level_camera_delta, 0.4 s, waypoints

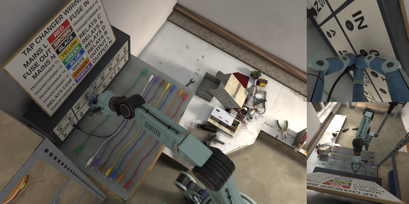R -177 1100 463, -68 65 35, 10 -39 92, 3, tips 0 -12 145, 3 2 141, -11 8 146. Base. Camera 1246, 7 92 39, 100 -7 0

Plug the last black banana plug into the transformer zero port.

R492502506500501500497t499517491i491495494m519482485
